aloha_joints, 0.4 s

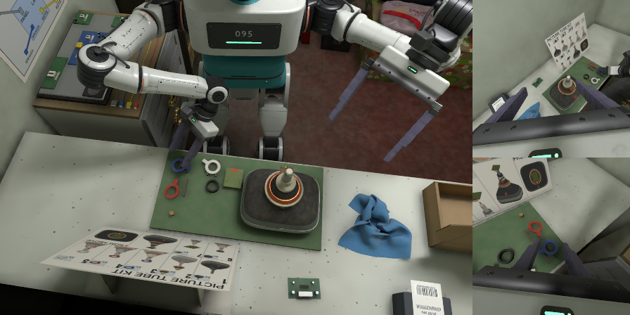R joints 108 23 -115 128 -105 100 154, 400 -195 78, 39 -47 -79, -77 -64 0, 60. L joints 95 51 -38 91 -84 103 1, 510 250 416, 49 -47 -73, -69 -72 0, 128. Torso joints 298. Base. Camera 866 11 1017, -44 -3 -90, -3 100 -1
[1.655, 0.890, -0.655, 1.587, -1.468, 1.799, 0.010, 1.00, 1.876, 0.407, -2.005, 2.237, -1.839, 1.748, 2.680, 0.47, 0.298, 0.000, 0.000, 0.000]

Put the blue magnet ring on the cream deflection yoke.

[1.655, 0.891, -0.655, 1.587, -1.468, 1.799, 0.010, 1.00, 1.815, 0.421, -2.072, 2.209, -1.939, 1.707, 2.678, 0.47, 0.298, 0.000, 0.000, 0.000]
